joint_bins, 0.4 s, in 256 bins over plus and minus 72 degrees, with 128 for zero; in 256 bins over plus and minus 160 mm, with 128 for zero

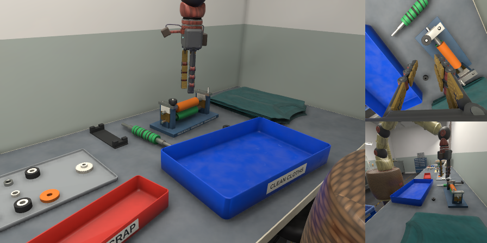R joints 10 35 24 67 1 54 109, 730 -118 173, 1 1 -100, 87 -49 0, 42. Torso joints 245. Base. Camera 28 470 434, 72 -58 -39, -62 -79 2

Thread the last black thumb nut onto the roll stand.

133 124 130 133 127 125 56 82 128 128 128 128
